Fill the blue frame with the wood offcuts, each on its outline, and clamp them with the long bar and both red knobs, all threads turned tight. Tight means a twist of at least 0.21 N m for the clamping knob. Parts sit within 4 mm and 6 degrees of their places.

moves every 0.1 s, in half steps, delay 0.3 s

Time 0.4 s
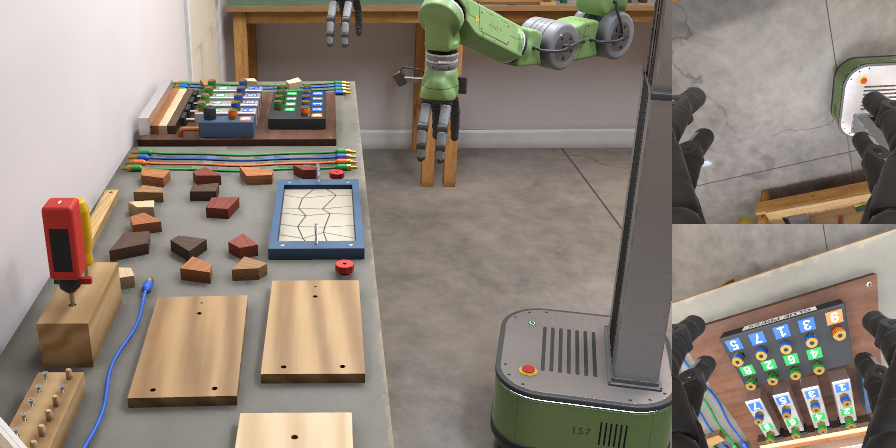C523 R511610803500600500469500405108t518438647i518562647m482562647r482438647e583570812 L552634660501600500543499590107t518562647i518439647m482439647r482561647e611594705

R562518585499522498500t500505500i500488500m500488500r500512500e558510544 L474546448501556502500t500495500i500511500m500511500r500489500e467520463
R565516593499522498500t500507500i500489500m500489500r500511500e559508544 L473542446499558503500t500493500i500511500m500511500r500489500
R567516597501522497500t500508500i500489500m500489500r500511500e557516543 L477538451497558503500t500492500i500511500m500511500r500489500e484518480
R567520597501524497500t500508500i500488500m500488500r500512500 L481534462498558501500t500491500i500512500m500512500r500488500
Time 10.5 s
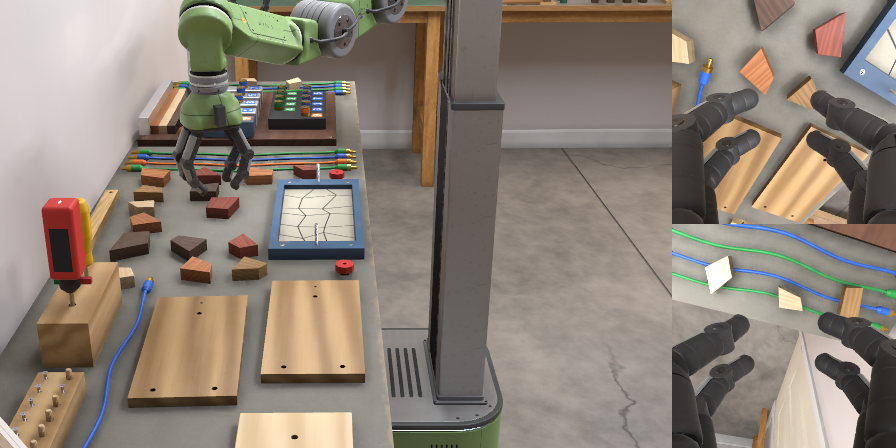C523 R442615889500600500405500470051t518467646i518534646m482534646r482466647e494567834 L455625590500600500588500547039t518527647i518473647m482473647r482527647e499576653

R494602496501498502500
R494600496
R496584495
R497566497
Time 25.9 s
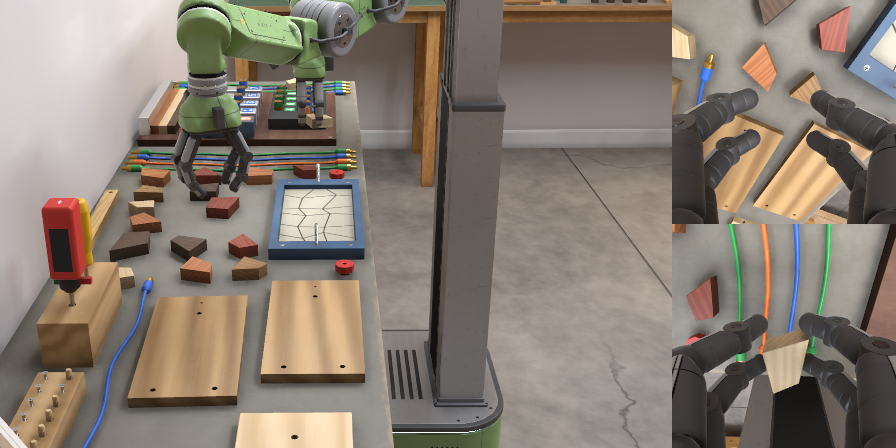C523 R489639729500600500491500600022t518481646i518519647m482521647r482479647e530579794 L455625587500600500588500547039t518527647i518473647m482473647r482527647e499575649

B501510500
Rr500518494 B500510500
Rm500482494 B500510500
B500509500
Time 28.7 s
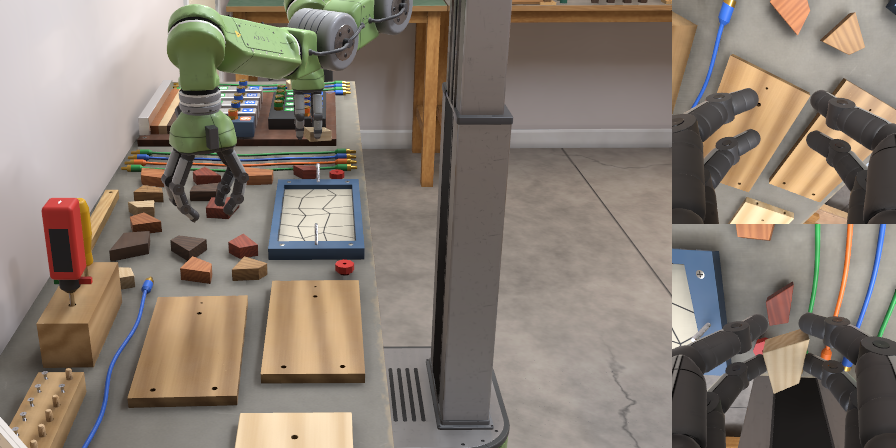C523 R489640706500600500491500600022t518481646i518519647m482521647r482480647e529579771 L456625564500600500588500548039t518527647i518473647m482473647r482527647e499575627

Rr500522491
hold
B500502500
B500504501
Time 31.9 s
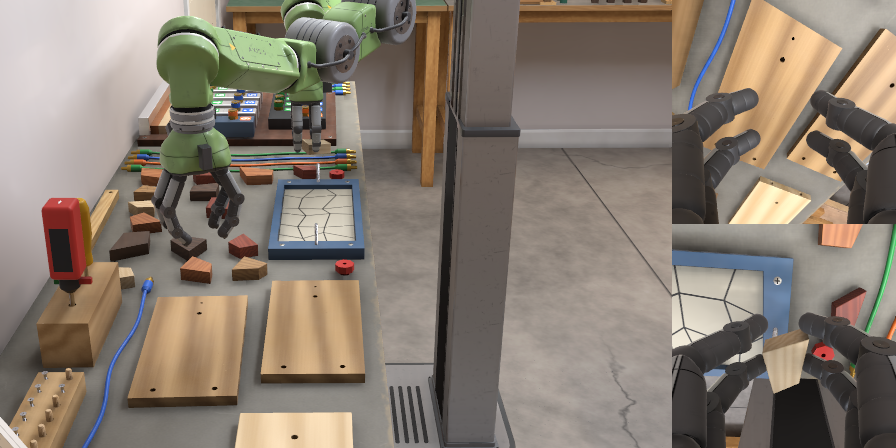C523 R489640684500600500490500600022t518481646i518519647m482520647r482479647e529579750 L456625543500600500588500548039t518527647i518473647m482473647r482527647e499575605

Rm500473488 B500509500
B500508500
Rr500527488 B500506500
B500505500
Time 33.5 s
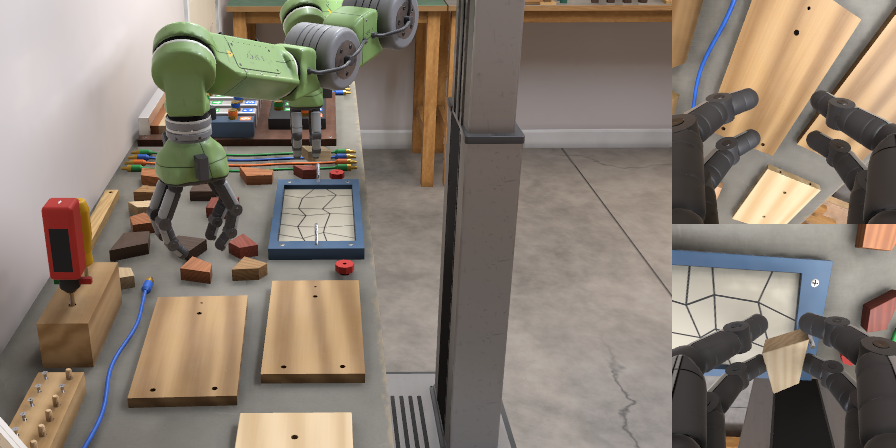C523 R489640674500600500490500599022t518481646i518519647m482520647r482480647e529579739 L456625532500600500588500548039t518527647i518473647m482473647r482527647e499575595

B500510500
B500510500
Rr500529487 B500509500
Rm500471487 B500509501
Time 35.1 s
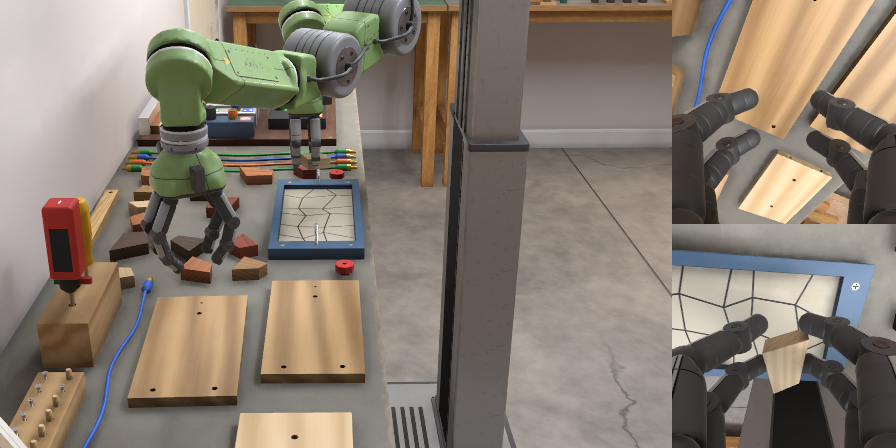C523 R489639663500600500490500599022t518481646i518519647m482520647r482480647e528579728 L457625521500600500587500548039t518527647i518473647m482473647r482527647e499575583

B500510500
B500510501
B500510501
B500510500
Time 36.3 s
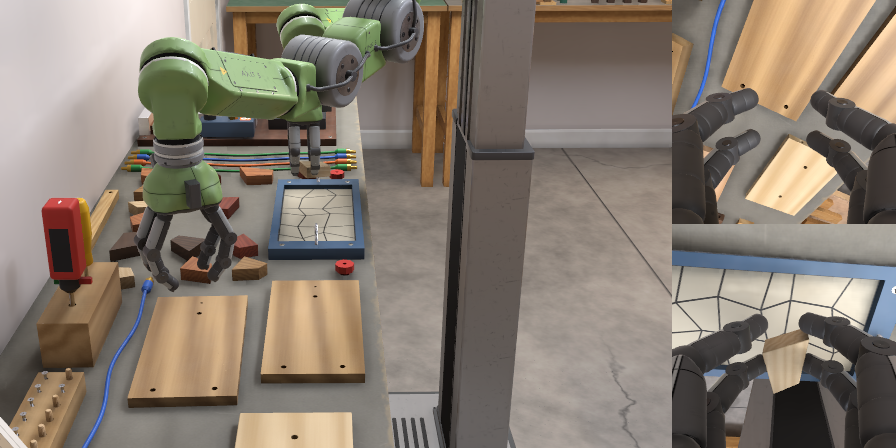C523 R489639651500600500489500599022t518481646i518519647m482520647r482480647e528579717 L457625509500600500587500549039t518527647i518473647m482473647r482527647e499575572

B500501500
B499503500
B500506500
B500507500
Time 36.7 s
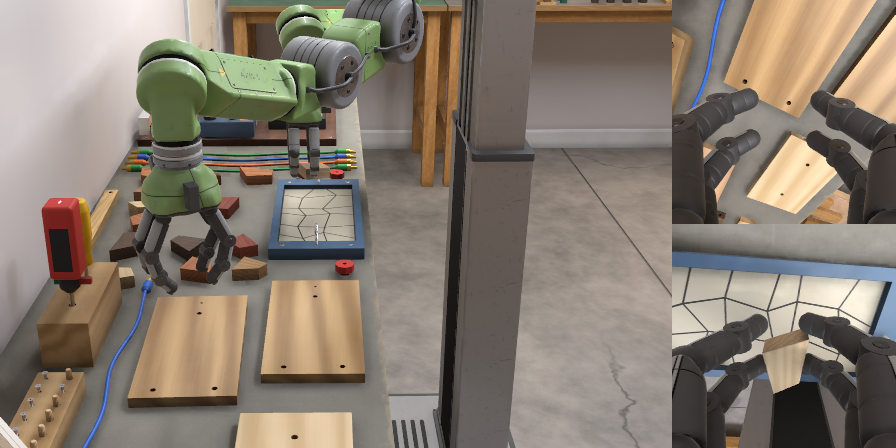C523 R489640650500600500489500599022t518481646i518519647m482520647r482480647e528579716 L457625508500600500587500549039t518527647i518473647m482473647r482527647e500575571

Rr500532485 B500505500
Rm500469485
hold
hold
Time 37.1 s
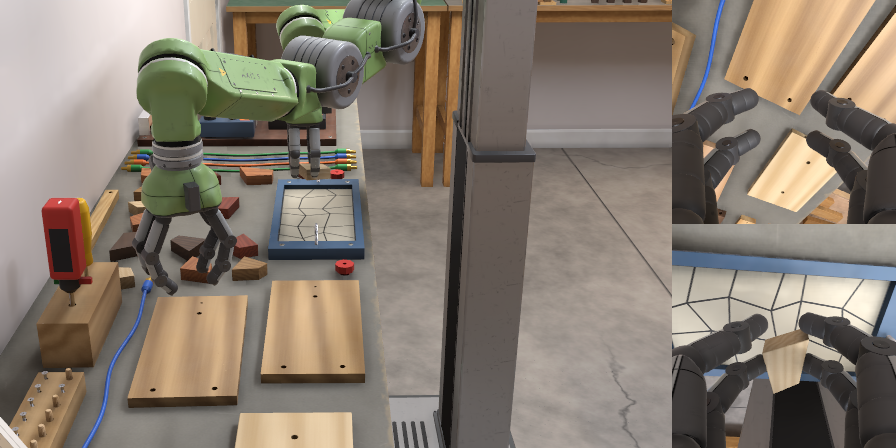C523 R489640647500600500489500599022t518481646i518519647m482520647r482480647e528579713 L457625505500600500587500549039t518527647i518473647m482473647r482527647e500575568

hold
hold
hold
hold
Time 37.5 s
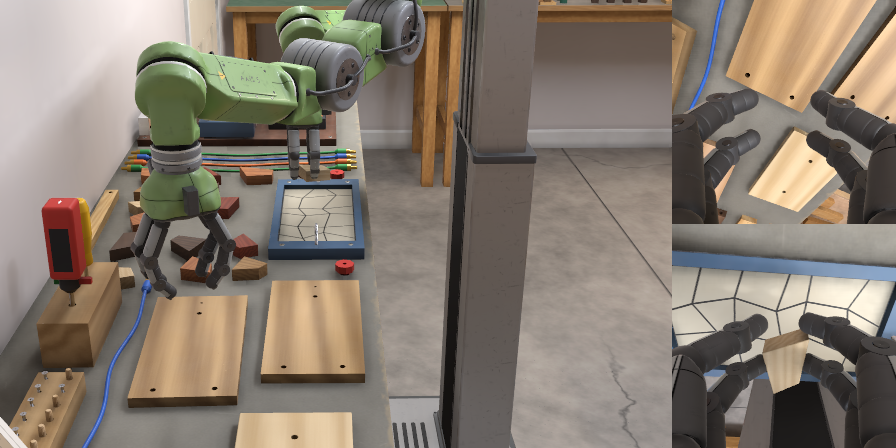C523 R489639647500600500489500599022t518481646i518519647m482520647r482480647e529579713 L457625505500600500587500549039t518527647i518473647m482473647r482527647e500575569

Rm500468485
hold
hold
R502510506r500533485 L501498504t500503500i500497500m500497500r500503500
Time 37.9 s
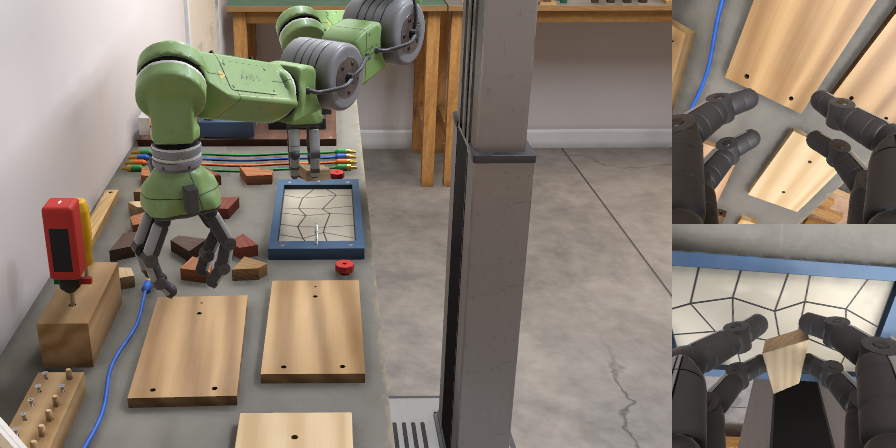C523 R489640647500600500489500599022t518481646i518519647m482520647r482480647e528579713 L457625505500600500587500549039t518527647i518473647m482473647r482527647e500575568

R501522508 L503502503t500505500i500495500m500495500r500505500
R500534511500502500500 L503506501
R500540511e505530507 L501510502e499500498
R501534508498502501500 L501512502
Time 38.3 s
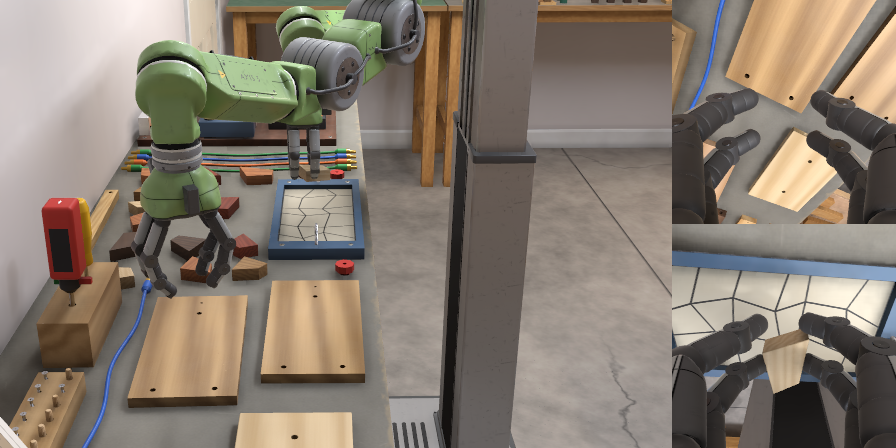C523 R489642648500600500489500599022t518481646i518519647m482520647r482480647e529580714 L457625505500600500587500549043t518530647i518470647m482470647r482530647e500575568

R502522506r500533484 L503514503500496500500
L501514502500480500500
Rm500468484 L501518504500458500500
R503500501 L501520502498436501500
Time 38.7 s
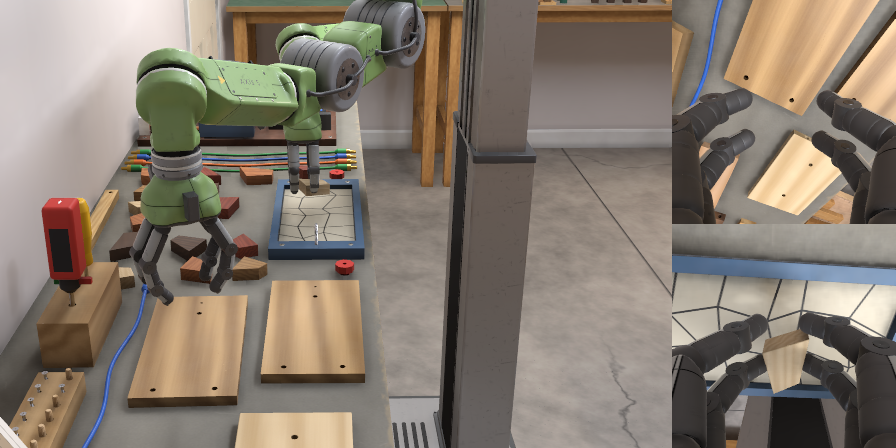C523 R488649649500600500491500600022t518481646i518519647m482520647r482480647e530585715 L457628505500600500587500550048t518532647i518468647m482468647r482532647e500576569

L503520501500422500500
Rm500467484 L503518501500416500500
L501516502498414501500
L501518504498414501500
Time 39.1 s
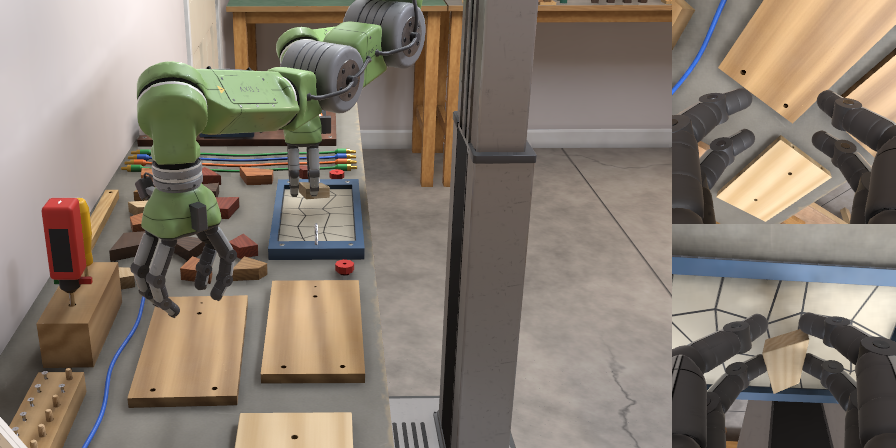C523 R489649649500600500491500600022t518481646i518519647m482520647r482480647e530585715 L457632505500600500564500577048t518532647i518468647m482468647r482532647e500576569

L501516504500414500500
L501518504500414500500
L503518501498414501500
L501516502498414501500
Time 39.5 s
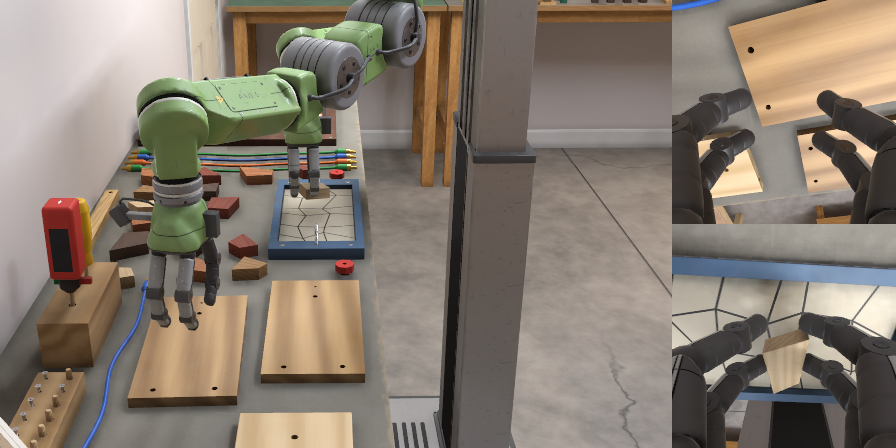C523 R489649649500600500491500600022t518481646i518519647m482520647r482480647e530585715 L457637505500600500504500600048t518532647i518468647m482468647r482532647e500574569

Rr500534484 L501514502498414501500
L501512504501414502500
L503510503501418502500
L503504501498436501500
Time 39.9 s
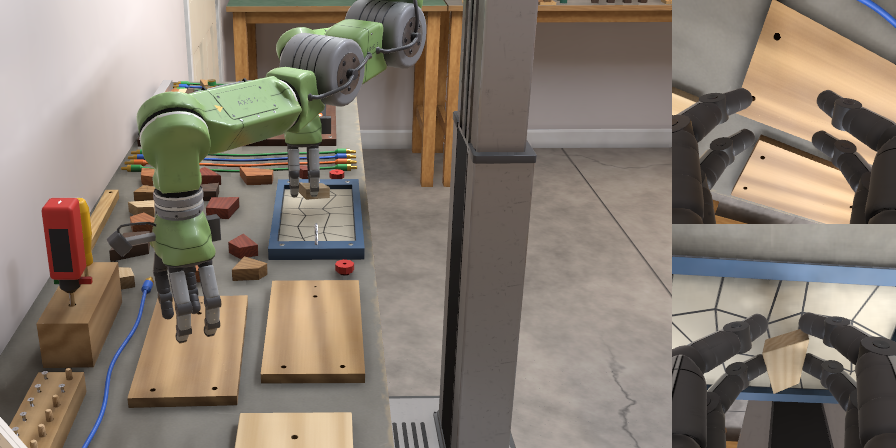C523 R489649649500600500491500600022t518481646i518519647m482520647r482480647e530585715 L457641505500600500437500577048t518532647i518468647m482468647r482532647e500573569

L501502502498456501500
L501500504500478500500
hold
Rm500466483r500534483
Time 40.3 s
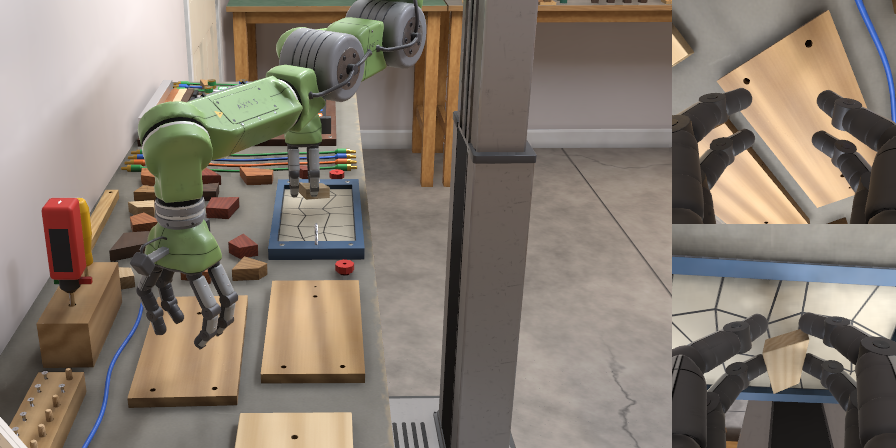C523 R489649649500600500491500600022t518481646i518519647m482520647r482480647e530585715 L457643505500600500408500538048t518532647i518468647m482468647r482532647e500572569

L503498501500500500500
hold
hold
R501500504
hold
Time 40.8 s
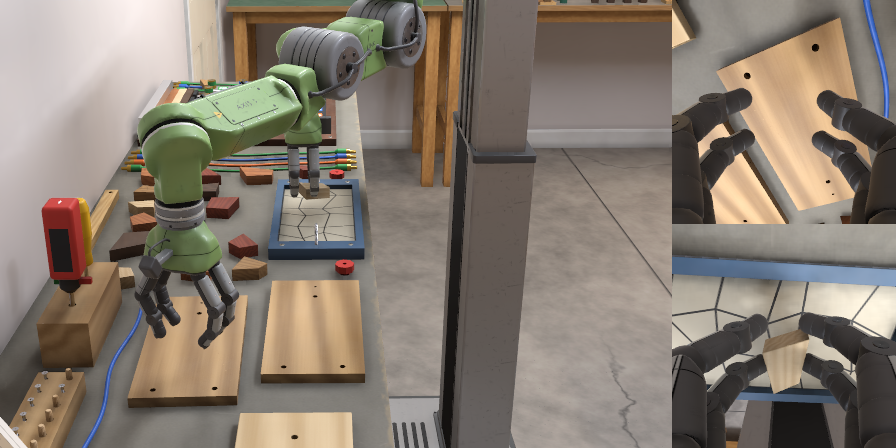C523 R489649649500600500491500600022t518481646i518519647m482520647r482480647e530585715 L457643505500600500406500535048t518532647i518468647m482468647r482532647e500571569

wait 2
R500504500500502500500
R499510498
R500516500 L501498502
R501520502500500500500
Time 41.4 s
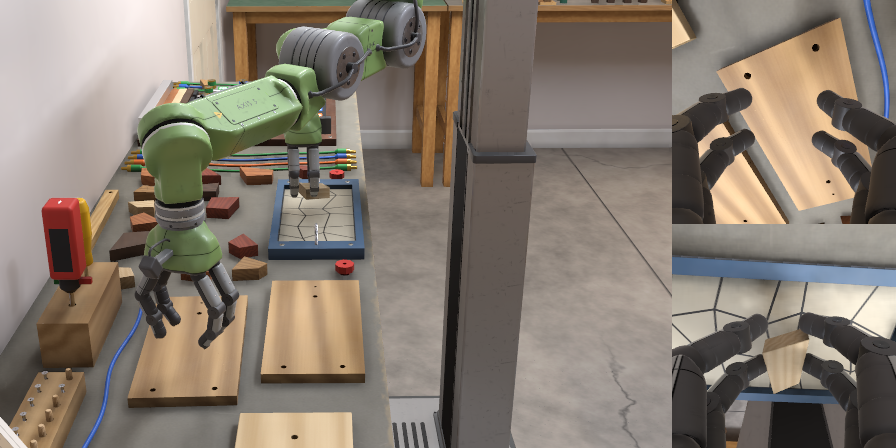C523 R488650649500600500491500600022t518481646i518519647m482520647r482480647e529585715 L457643505500600500407500536048t518532647i518468647m482468647r482532647e500571569

R501520502r500535483
R503516501
R503512503m500465483
R501510504
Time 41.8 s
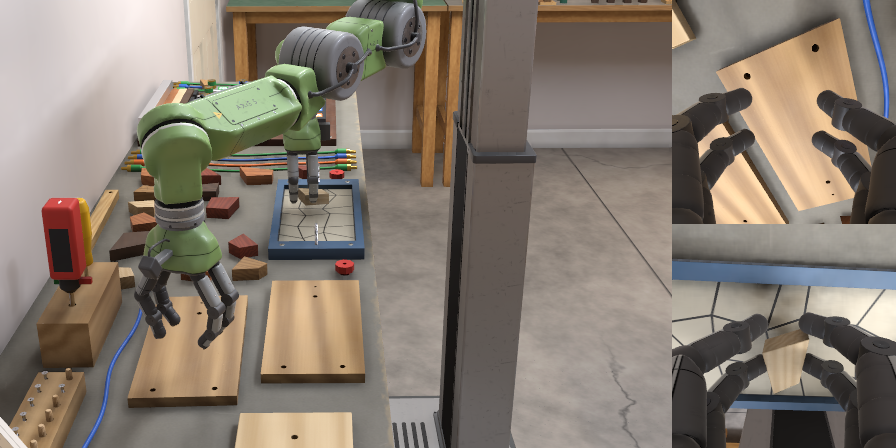C523 R488654649500600500492500600022t518481646i518519647m482520647r482480647e529587714 L457643505500600500407500536048t518532647i518468647m482468647r482532647e500571569

R501508502
R503508501m500465482
R503506501
hold
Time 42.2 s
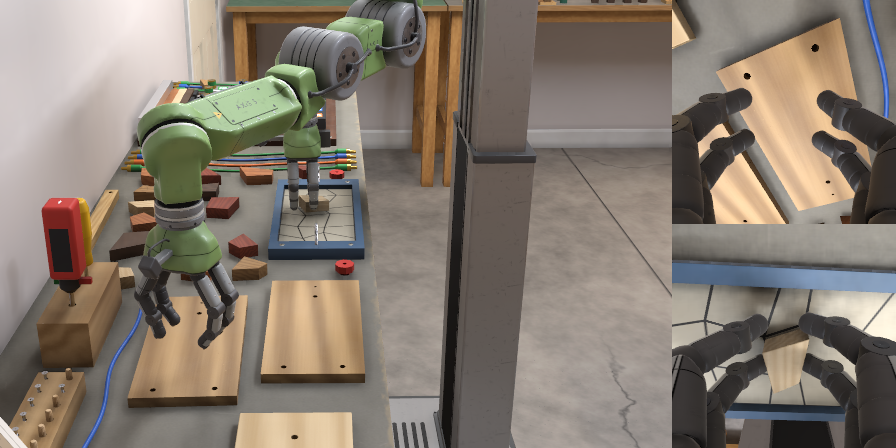C523 R488657649500600500492500600022t518481646i518519647m482520647r482480647e529588714 L457643505500600500407500536048t518532647i518468647m482468647r482532647e500571569

Rr500535482
hold
Rt500497500i500503500m500468483r500532483
Rt500491500i500509500m500473485r500527486
Ri500508500m500474486r500525486
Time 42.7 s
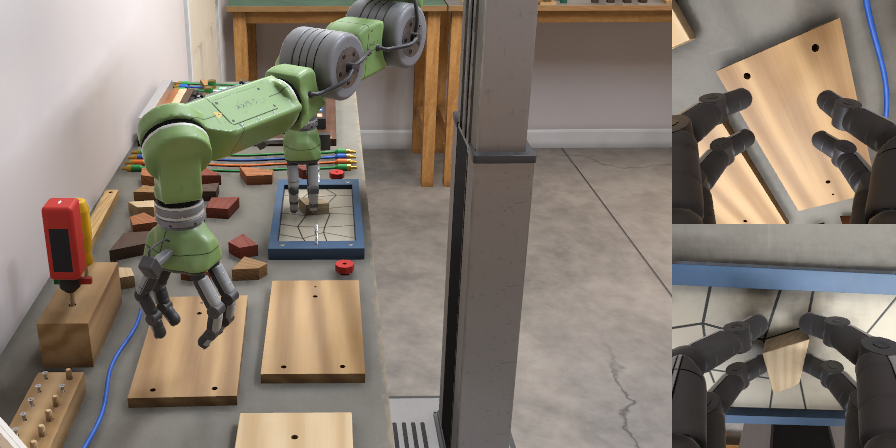C523 R488657649500600500492500600022t518481646i518519647m482520647r482480646e529588714 L457643505500600500407500536048t518532647i518468647m482468647r482532647e500571569

Rt500495500m500476487r500524487
Rm500477488r500523488
Rm500478489r500521490
Rm500479491r500520491
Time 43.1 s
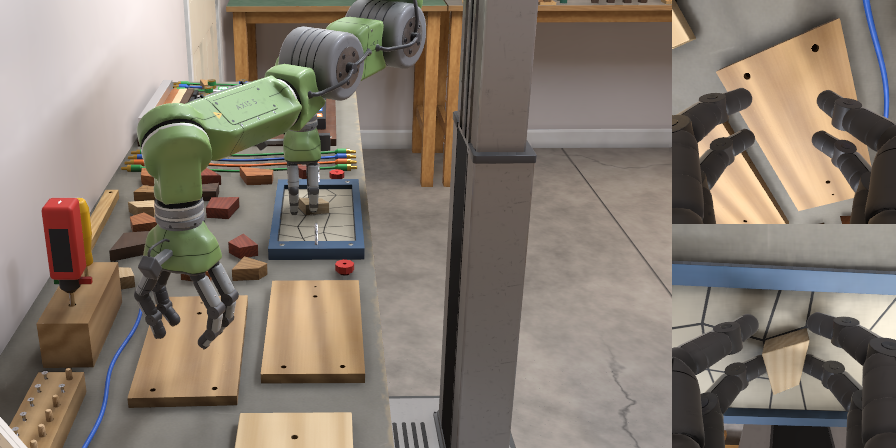C523 R488658649500600500492500600039t518472646i518527647m482520645r482480645e529588714 L457643505500600500407500536048t518532647i518468647m482468647r482532647e500571569

Rm500481492r500519492
Rm500482493r500518493
Rm500483494r500517494
Rm500485494r500516494
Rm500486495r500515495
Rm500487496r500513496
Rm500488496r500512496
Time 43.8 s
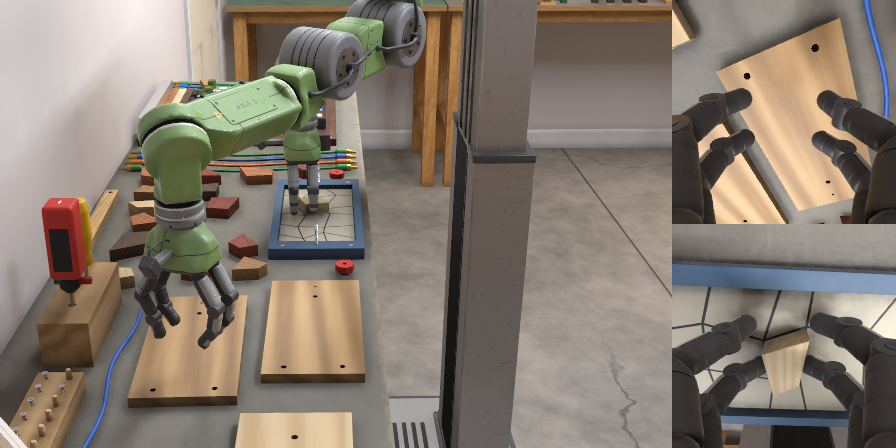C523 R488657649500600500492500600039t518472646i518528647m482521645r482479645e529588714 L457643505500600500407500536048t518532647i518468647m482468647r482532647e500571569

Rm500489497r500511497
Rm500491498r500510498
Rm500492498r500508498
Rm500493499r500507498
Rm500494499r500506498
Rm500495499r500505499
Rm500496499r500503499
Rm500497499r500502500
Rm500498500r500501500
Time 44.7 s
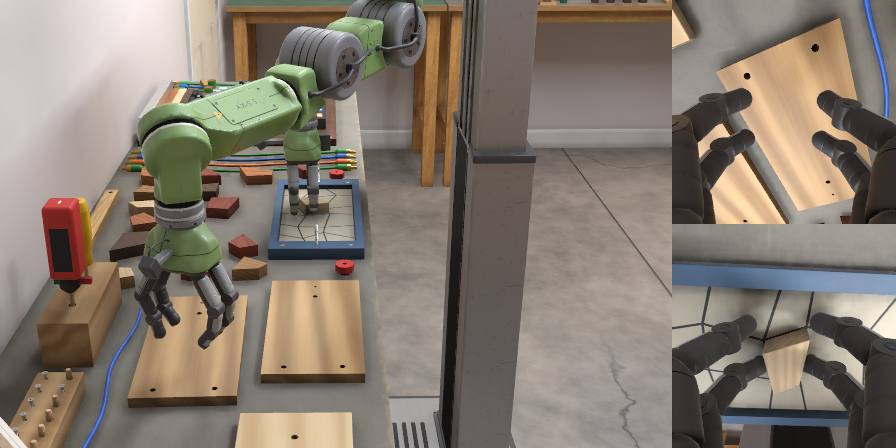C523 R488658649500600500492500600039t518472646i518528647m482522646r482479645e529588714 L457643505500600500407500536048t518532647i518468647m482468647r482532647e500571569

Rm500499500r500501500
Rm500501500r500499500
Rm500501500r500498500
Rm500502500r500498500
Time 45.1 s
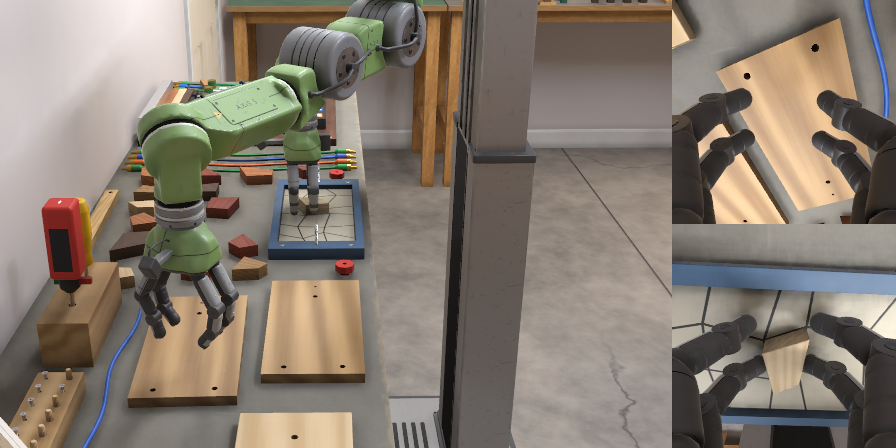C523 R488657649500600500492500600039t518472646i518528647m482522646r482478646e529588714 L457643505500600500407500536048t518532647i518468647m482468647r482532647e500571569

Rm500503500r500497501
Rm500504501r500496501
hold
hold
R501492502m500501500
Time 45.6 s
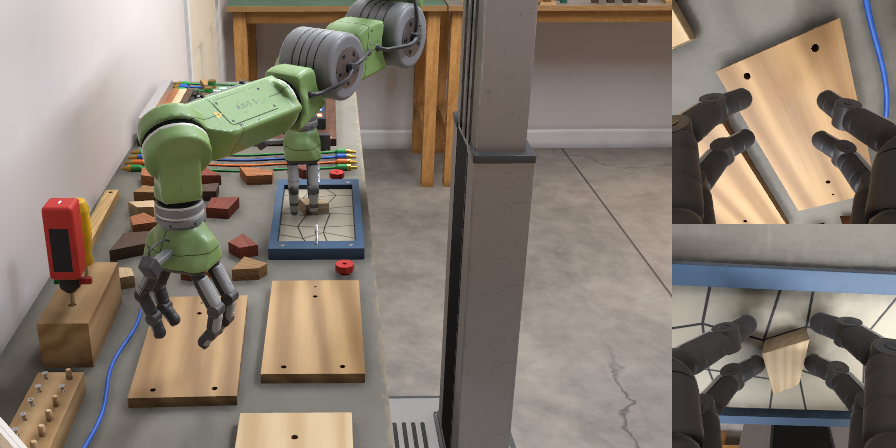C523 R488657649500600500492500600039t518472646i518528647m482526646r482474646e529588714 L457643505500600500407500536048t518532647i518468647m482468647r482532647e500571569

R501482502
R501468502
R500462504500502500500
R489470515500510500500
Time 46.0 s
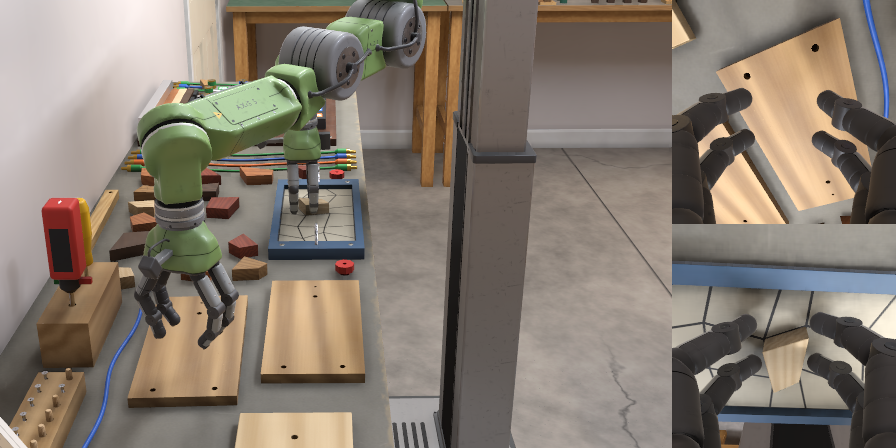C523 R488656649500600500492500600039t518472646i518528647m482527647r482473647e529587714 L457643505500600500407500536048t518532647i518468647m482468647r482532647e500571569

R471484530500518500500
R447494552502528499500
R426496569501534502500
R418498578501536502500
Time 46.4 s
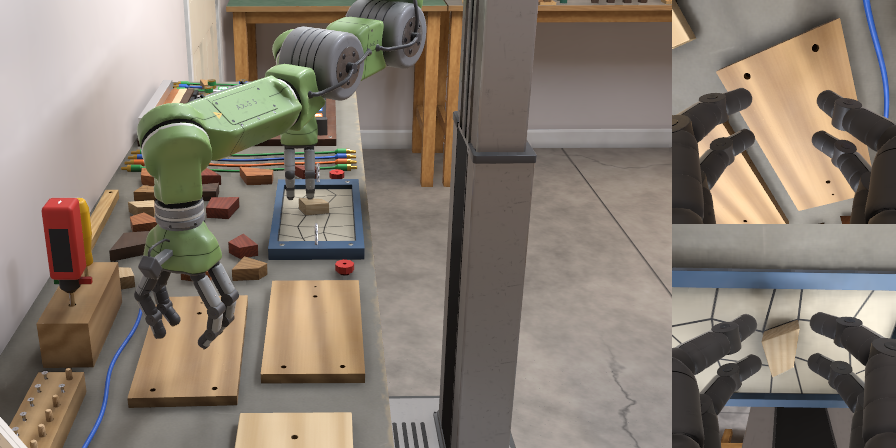C523 R485650652501600500499500600039t518472646i518528647m482527647r482473647e530585715 L457643505500600500407500536048t518532647i518468647m482468647r482532647e500571569

R417500579501538502500
R417500579501538502500
R417498579503538501500
R417498579503538501500
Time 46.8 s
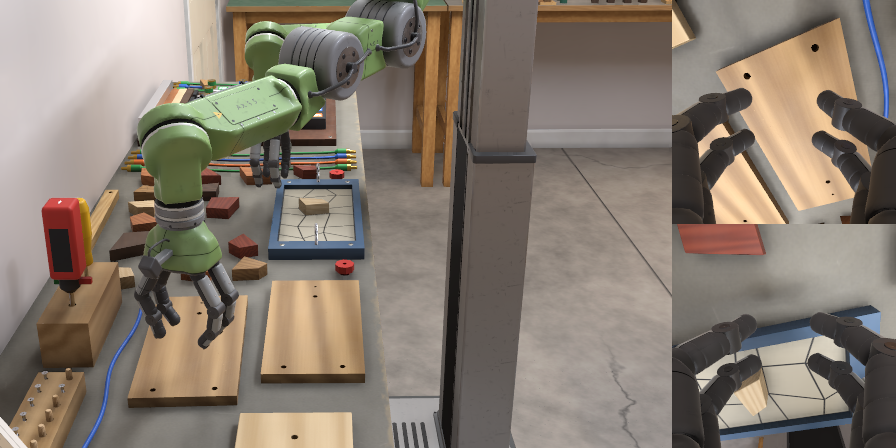C523 R468649667501600499525501597039t518472646i518528647m482528647r482473647e530585714 L457643505500600500407500536048t518532647i518468647m482468647r482532647e500571569

R418500578501538502500
R423500574501538502500
R427498568501538502500
R440498557503538501500
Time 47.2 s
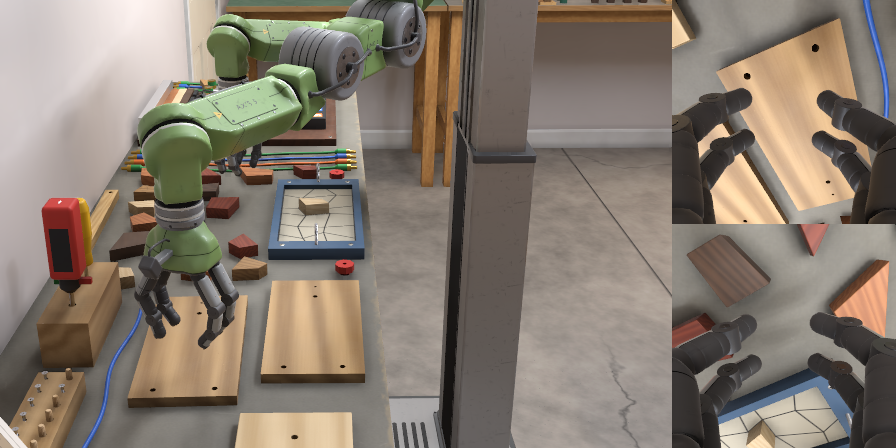C523 R448650686501600499555500584039t518472646i518528647m482528647r482473647e522586710 L457643505500600500407500536048t518532647i518468647m482468647r482532647e500571569

R452498544503536501500
R469498531501528502500
R482498520501518504500
R493500511501510502500
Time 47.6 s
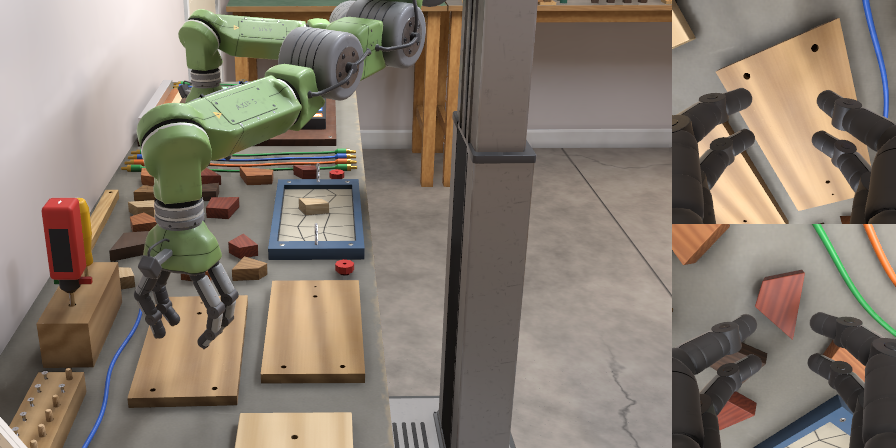C523 R436650696501600500573500568039t518472646i518528647m482528647r482473647e512586710 L457643505500600500407500536048t518532647i518468647m482468647r482532647e500571569

hold
hold
hold
R502514499t500497500i500503500m500503500r500497500
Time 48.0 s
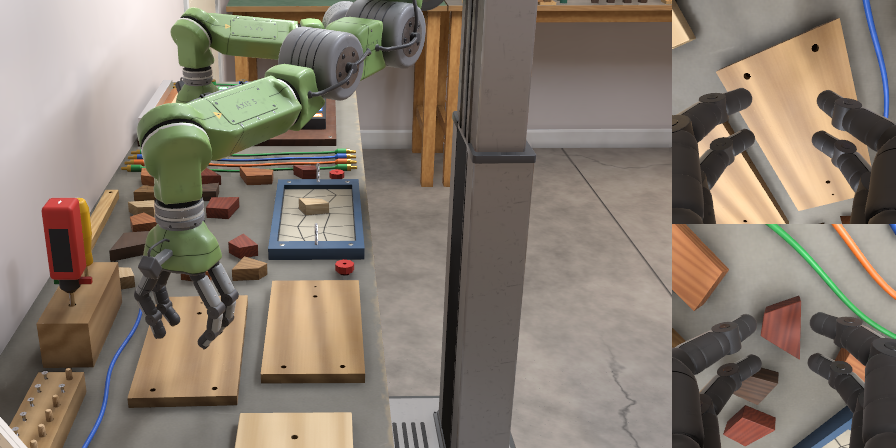C523 R434649699500600500579500561039t518472646i518528647m482528647r482473647e510587710 L457643505500600500407500536048t518532647i518468647m482468647r482532647e500571569

R502528499500498500500t500496500i500504500m500504500r500496500
R502536499
R500536500e497508499
R503530501e499504498
R503520501
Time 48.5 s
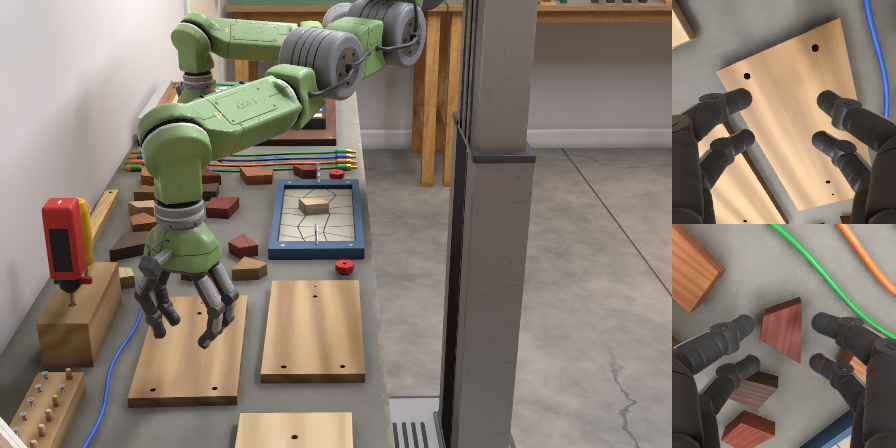C523 R433653699500600500579500562045t518469646i518530647m482530647r482470647e510588710 L457643505500600500407500536048t518532647i518468647m482468647r482532647e500571569

R501510502501500502500
hold
hold
Rt500502500i500497500m500497500r500503500
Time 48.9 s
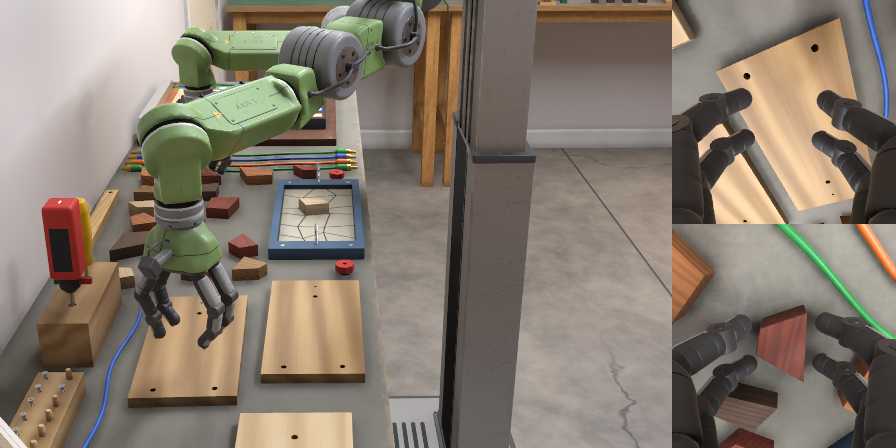C523 R433659698500600500579500562047t518468646i518531647m482531647r482469647e510589710 L457643505500600500407500536048t518532647i518468647m482468647r482532647e500571569

Rt500508500i500491500m500491500r500509500
Rt500501500i500498500m500498500r500502500
Rt500505499i500492498m500492498r500508498
Rt500503500i500496500m500496500r500504500
Ri500495500m500495500r500505500
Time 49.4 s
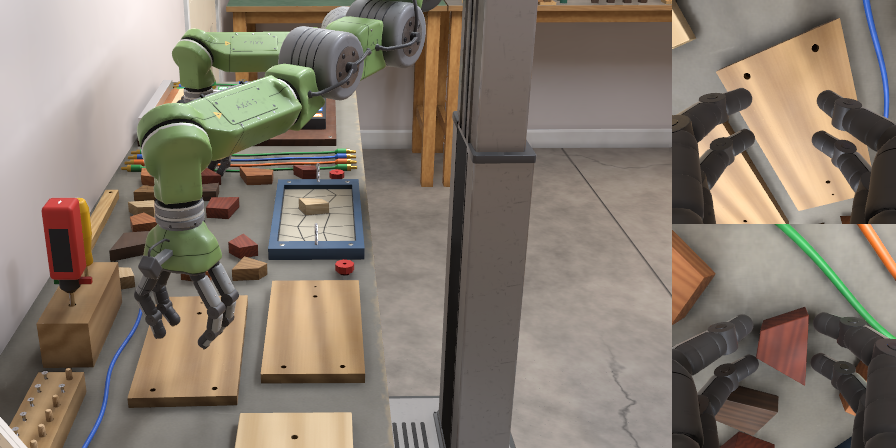C523 R433660698500600500579500562038t518473646i518527647m482527647r482473647e510589710 L457643505500600500407500536048t518532647i518468647m482468647r482532647e500571569

Rt500499500i500500501m500500501r500500501
Rt500503499i500494498m500495498r500505498
R503498501t500505498i500492497m500493497r500507497
R503492501t500506499i500491498m500492498r500508498
